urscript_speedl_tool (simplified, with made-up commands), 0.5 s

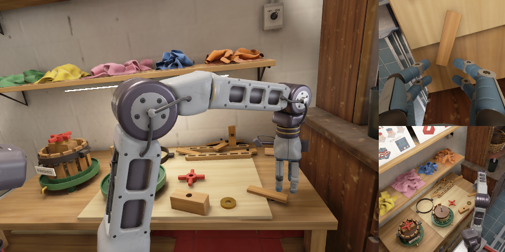R 242 385 567, -1 100 1, 33 -1 94, 42, tips 18 -29 146, 18 29 147, -18 29 147, -18 -29 147. Base. Camera 458, -3 31 95, 99 11 0

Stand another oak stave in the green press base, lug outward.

speedl(in_tool([-0.027, -0.012, 0.044, 0.00, 0.01, 0.42]), a=5)
rq_move(170)
set_thumb([0.000, 0.000, 0.000])
set_index([0.000, 0.000, 0.000])
set_middle([0.000, 0.000, 0.000])
set_ring([0.000, 0.000, 0.000])
set_base([0.000, 0.000, 0.000])
